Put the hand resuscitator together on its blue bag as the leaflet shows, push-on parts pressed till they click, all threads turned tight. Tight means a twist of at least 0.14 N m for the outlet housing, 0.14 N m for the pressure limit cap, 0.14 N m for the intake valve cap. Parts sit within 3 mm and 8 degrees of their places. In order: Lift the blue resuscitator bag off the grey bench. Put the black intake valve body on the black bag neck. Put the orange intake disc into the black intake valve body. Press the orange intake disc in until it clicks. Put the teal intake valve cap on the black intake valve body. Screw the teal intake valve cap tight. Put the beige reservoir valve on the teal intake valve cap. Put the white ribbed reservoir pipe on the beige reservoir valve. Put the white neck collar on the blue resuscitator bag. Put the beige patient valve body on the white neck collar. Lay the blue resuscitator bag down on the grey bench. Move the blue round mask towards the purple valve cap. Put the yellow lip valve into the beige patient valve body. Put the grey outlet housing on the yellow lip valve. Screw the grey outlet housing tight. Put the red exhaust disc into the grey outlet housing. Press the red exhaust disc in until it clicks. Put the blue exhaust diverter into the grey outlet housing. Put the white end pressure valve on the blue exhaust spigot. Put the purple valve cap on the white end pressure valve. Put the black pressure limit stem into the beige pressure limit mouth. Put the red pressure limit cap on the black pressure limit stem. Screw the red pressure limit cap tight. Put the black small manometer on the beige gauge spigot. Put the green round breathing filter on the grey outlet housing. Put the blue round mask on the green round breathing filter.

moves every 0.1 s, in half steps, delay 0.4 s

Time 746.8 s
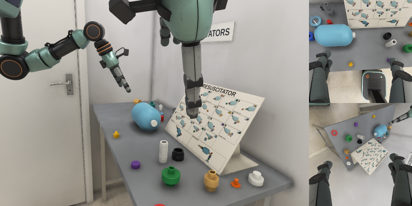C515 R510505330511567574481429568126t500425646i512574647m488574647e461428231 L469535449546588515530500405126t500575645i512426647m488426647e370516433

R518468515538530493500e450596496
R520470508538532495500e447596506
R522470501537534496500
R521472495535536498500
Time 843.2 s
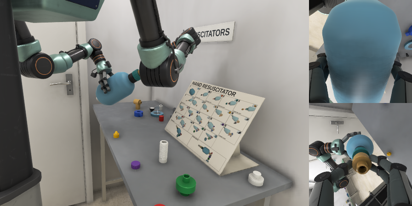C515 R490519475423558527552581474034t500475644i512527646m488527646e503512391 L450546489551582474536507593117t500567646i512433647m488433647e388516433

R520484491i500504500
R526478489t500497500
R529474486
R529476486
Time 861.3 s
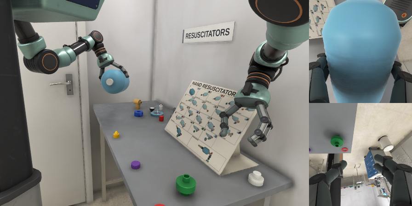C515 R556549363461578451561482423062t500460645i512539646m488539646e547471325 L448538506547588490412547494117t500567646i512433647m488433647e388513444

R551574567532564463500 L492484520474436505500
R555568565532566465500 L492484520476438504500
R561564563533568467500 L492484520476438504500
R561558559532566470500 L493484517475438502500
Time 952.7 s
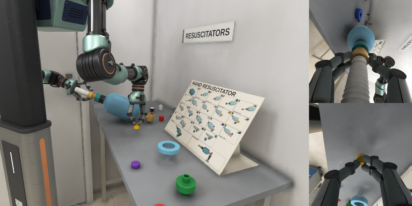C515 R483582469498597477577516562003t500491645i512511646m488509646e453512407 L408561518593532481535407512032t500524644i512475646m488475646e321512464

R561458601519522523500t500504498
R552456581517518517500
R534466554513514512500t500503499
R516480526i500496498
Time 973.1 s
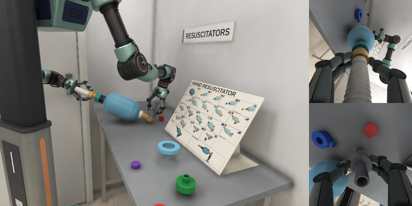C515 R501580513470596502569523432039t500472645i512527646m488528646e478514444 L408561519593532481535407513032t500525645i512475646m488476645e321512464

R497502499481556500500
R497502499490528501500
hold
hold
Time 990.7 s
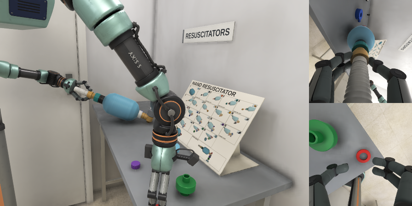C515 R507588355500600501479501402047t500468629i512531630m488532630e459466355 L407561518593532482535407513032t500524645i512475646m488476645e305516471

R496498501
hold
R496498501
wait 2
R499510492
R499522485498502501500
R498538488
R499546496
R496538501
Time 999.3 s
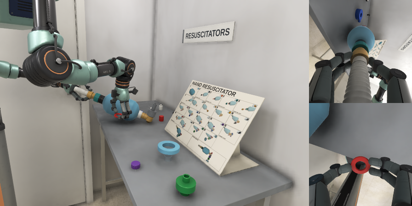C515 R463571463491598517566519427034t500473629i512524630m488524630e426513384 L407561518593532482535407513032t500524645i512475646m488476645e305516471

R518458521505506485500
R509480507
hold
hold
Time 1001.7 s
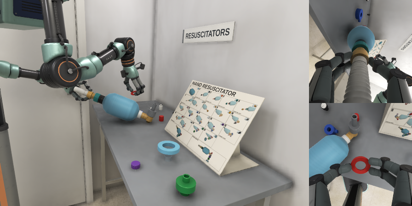C515 R477550483519595525566506425034t500473629i512524630m488524630e425519405 L407561518593532481535407513032t500524645i512475646m488476645e307516470

L491498480500506500500 B511492516
L490498478500508500500 B512492517
L490498478502508499500 B513492518
L489498476501508497500 B513492518
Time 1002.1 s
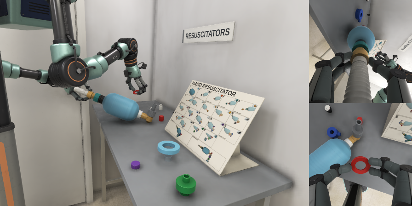C515 R480550489518595526569506427034t500473629i512524630m488524630e431519409 L407561518593533481535407513032t500524645i512475646m488476645e309515469

L488498477499508498500 B514492519
L487498475500508500500 B515491520
L487498475500508500500 B515491521
L489498474500508500500 B515490522
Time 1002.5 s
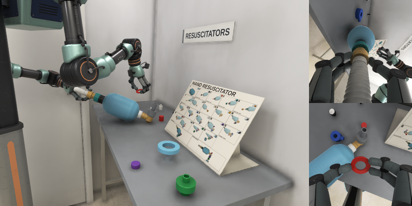C515 R483550497517595527572507431034t500473629i512524630m488524630e438519415 L407561518593533481535407513032t500524645i512475646m488476645e312514467

L489498474500510500500 B515491521
L488498472500510500500 B516490521
L488498472499508498500 B515491521
L487498475499508498500 B515491521
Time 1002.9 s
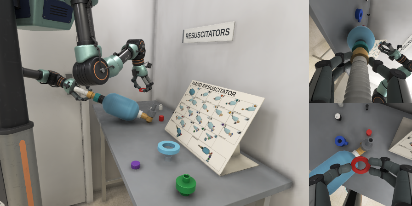C515 R486550506515595527576506435034t500473629i512524630m488524630e445519422 L407561518593532482535407513032t500524645i512475646m488476645e316513464

L487498475500508500500 B515491521
L487498475500508500500 B515491521
L488498472500508500500 B515491521
L489498474500510500500 B514491520
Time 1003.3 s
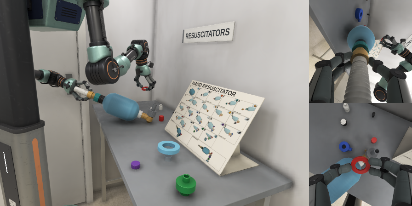C515 R489550516514595528580506440034t500473629i512524630m488524630e453519430 L407561518593532481535407513032t500524645i512475646m488476645e320512463

L488498477500508500500 B514491519
L488500479500508500500 B513492518
L489500476499508498500 B513492518
L491498480499506498500 B512492517
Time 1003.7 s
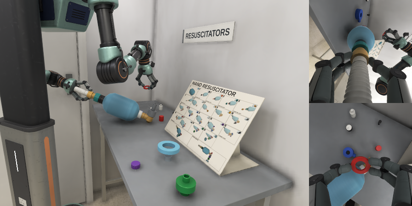C515 R491550527512595529583506445034t500473629i512524630m488524630e461519438 L407561518593532482535407513032t500524645i512475646m488476645e324511461

L491498480500506500500 B511493516
L491498482500506500500 B510494514
L492498484500506500500 B509494513
L492498484 B509494512
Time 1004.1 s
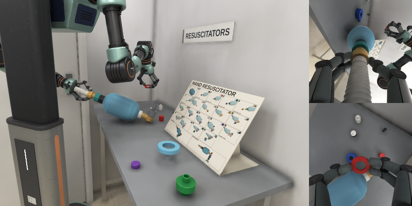C515 R492550536510595530586507449034t500473629i512524630m488524630e467519445 L407561518593532481535407513032t500524645i512475646m488476645e328511461

L493498486502504499500 B508495511
L495498487502504499500 B507496509
L496498489500504500500 B506497508
L495498491 B504497506
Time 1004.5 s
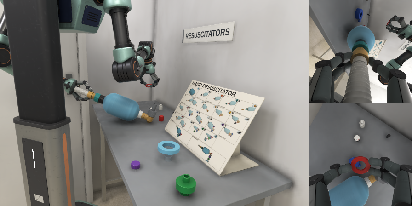C515 R493550543509595530588506453034t500473629i512524630m488524630e471519452 L407561518593532481535407513032t500524645i512475646m488476645e331510460

L495498493500502500500 B503498505
L496498495 B502498503
L498498494
hold
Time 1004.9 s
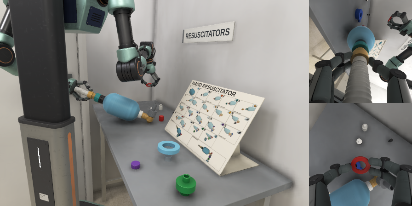C515 R493550548508595530589507455034t500473629i512524630m488524630e474519456 L408561518593532481535407513032t500524645i512475646m488476645e333509460

L499498498
Rt500503500i500496499m500496499
hold
hold
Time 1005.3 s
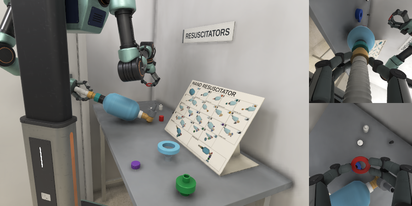C515 R493550550508595530590506456034t500473629i512524630m488524630e475519458 L408561518593533481535407513032t500524645i512475646m488476645e334509459

R501500496t500505499
R511510477496494499500
R523524452489488500500
R537532425482482502500
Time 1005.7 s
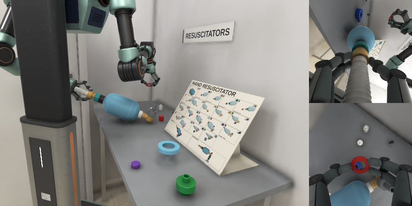C515 R493550550508595530590506456033t500473630i512523630m488523630e475519457 L408561518593532481535407513032t500524645i512475646m488476645e334509459

R545536406479480505500
R548530394475478507500
R539522395474480509500
R528518399474482516500
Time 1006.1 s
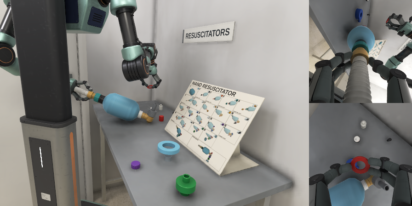C515 R496553544507596526592504461033t500473631i512523630m488523630e481517453 L408561518593532481535407513032t500524645i512475646m488476645e334509459

R513516411478486523500
R497516427484494533500
R486516441491504541500
R483510464497512535500
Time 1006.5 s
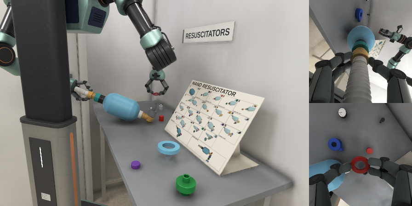C515 R505559522499600509596504474033t500473631i512523630m488523630e505502439 L408561518593533481535407513032t500524645i512475646m488476645e334509459

R488502479500512525500
R492500490501508515500
Rt500505497
R496498501
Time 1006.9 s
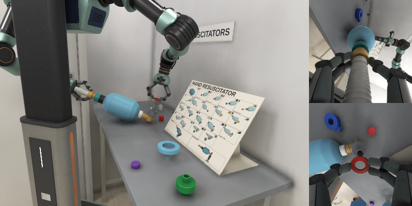C515 R504563508476597500594524475033t500473631i512523630m488523630e522482433 L408561518593533481535407513032t500524645i512475646m488476645e334509459

hold
hold
hold
hold
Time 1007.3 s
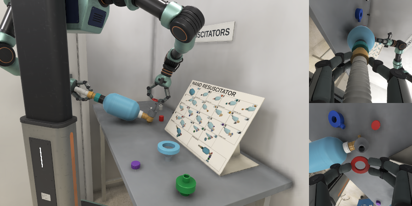C515 R503563506467594501590532470033t500473631i512523630m488523630e526475433 L408561518593533481535407513032t500524645i512475646m488476645e334509459

R498496501
hold
R498498501
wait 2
R508512516501500502500
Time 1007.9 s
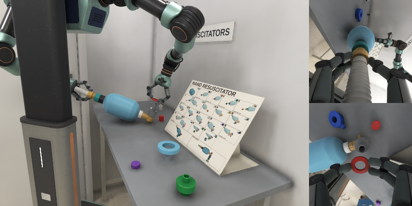C515 R503563506467594501590532470033t500473630i512523630m488524630e527475433 L408561518593533481535407513032t500524645i512475646m488476645e334509459

R515524531502502506500
R509528533501502508500
R500522523500500506500
R496512514
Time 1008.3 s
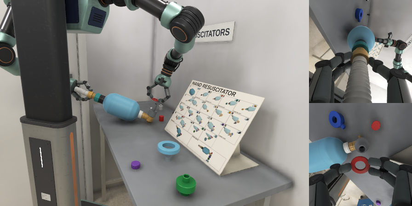C515 R503563506467594501590532471033t500473630i512523630m488524630e526475433 L408561518593533481535407513032t500524645i512475646m488476645e334509459

R498504505
hold
hold
hold
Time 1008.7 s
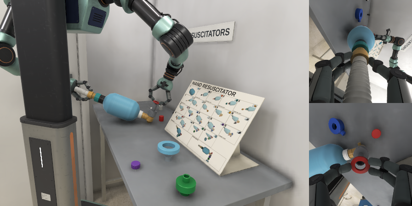C515 R505568512462593502588536470033t500473630i512523630m488524630e518489436 L408561518593533481535407513032t500524645i512475646m488476645e334509459

R497500499
R495502498500498500500
R495504498
R496506499
R496508499
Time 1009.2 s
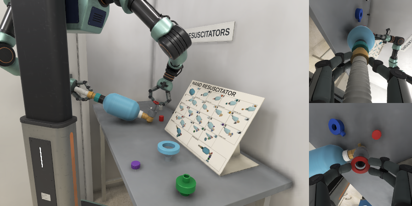C515 R505569513463593502588536470033t500473630i512523630m488524630e517490436 L408561518593533481535407513032t500524645i512475646m488476645e334509459

R494508500
R494508500
R494508500
R496508499
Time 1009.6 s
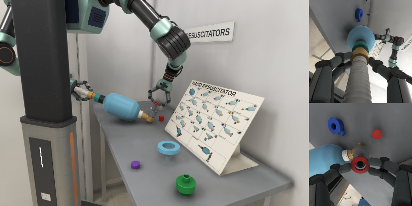C515 R504570512463593502589536471033t500473630i512523630m488524630e516492436 L408561518593533481535407513032t500524645i512475646m488476645e334509459

R496508499
R496508499
R494508500
R496510499
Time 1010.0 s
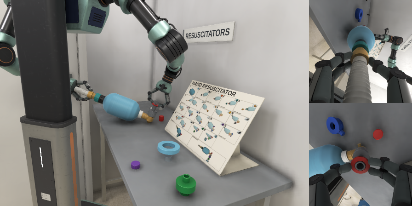C515 R503572513463593502589536471033t500473630i512523630m488524630e514494437 L408561518593533481535407513032t500524645i512475646m488476645e334509459

R496510499
R494508500
R494508500
R496508499
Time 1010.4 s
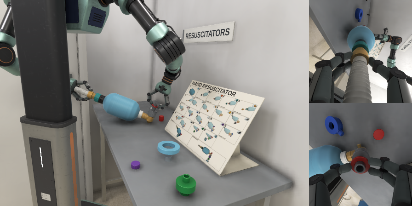C515 R503574513463593502589536471033t500473630i512523630m488524630e512496437 L408561518593533481535407513032t500524645i512475646m488476645e334509459

R496508499
R496508499
R494508500
R496508499
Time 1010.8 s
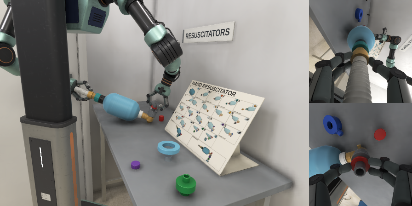C515 R502576513463593502589536471033t500473630i512523630m488524630e510498437 L408561518593533481535407513032t500524645i512475646m488476645e334509459

R496508499
R496508499
R494508500
R499498498
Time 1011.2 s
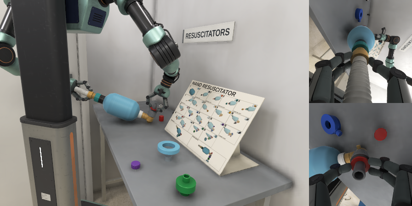C515 R501578513462593502588536471033t500473630i512523630m488524630e508499438 L408561518593533481535407513032t500524645i512475646m488476645e334509459

hold
hold
hold
R498498501
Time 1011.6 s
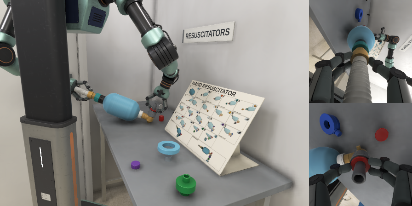C515 R501580513463593502589536471033t500473630i512523630m488524630e506501438 L408561518593533481535407513032t500524645i512475646m488476645e334509459

hold
hold
Rt500506497i500497500m500497500
R498500501500502500500
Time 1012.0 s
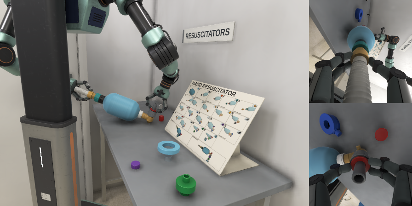C515 R501579513463593502589536471033t500473630i512523630m488524630e507500438 L408561518593533481535407513032t500524645i512475646m488476645e334509459

R498502501
R496506501
R496510499
R496512499
R494516500
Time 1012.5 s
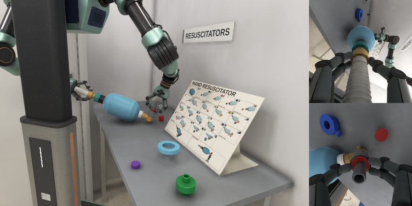C515 R501579513463593502588536470033t500473630i512523631m488524631e507500438 L408561518593533481535407513032t500524645i512475646m488476645e334509459

R494518500
R493522498t500505499i500497500m500497500
R491524499
hold
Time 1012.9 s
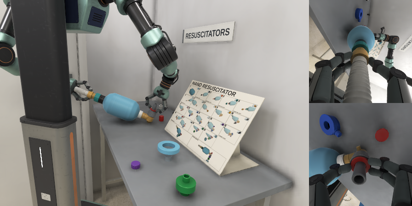C515 R501580513463593502588536470033t500473629i512522630m488523630e506501438 L408561518593532481535407513032t500524645i512475646m488476645e334509459

hold
hold
R490522497
R489526498
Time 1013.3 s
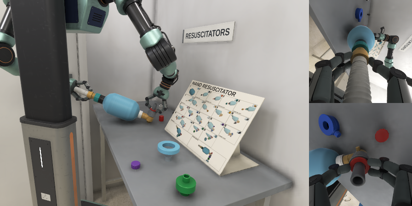C515 R501581513463593502589536471033t500472628i512521628m488522627e505502439 L408561517593532481535407513032t500524645i512475646m488476645e334509459

R489528498
hold
hold
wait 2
R492528496
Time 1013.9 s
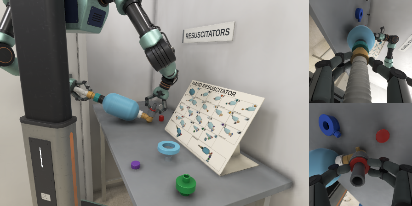C515 R500581513463593503589536471033t500471627i512521627m488522627e505502439 L407561517593532482535407513032t500524644i512475646m488476645e333509459

R490532495
R490534495
hold
hold
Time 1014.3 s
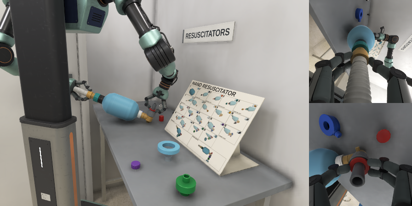C515 R500581514463593503589536471033t500471627i512521627m488522627e505502439 L407561517593532482535407513032t500524644i512475646m488476645e333509459

R494522496
R498510494
R502498495
R505490496
R506490498
